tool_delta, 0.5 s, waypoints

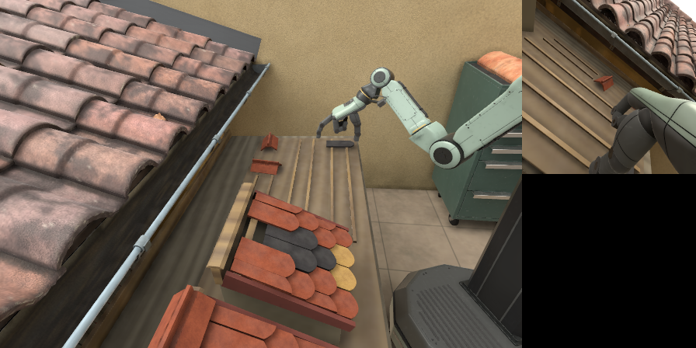R 276 547 1039, -4 100 0, -99 -4 14, 82, tips 19 -2 148, 27 50 76, 5 149 145, -13 45 71. Base. Camera 1468, -6 55 83, 99 10 0

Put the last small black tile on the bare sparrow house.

R387469556507499500501t500499500i500500500r500500500 B500500500
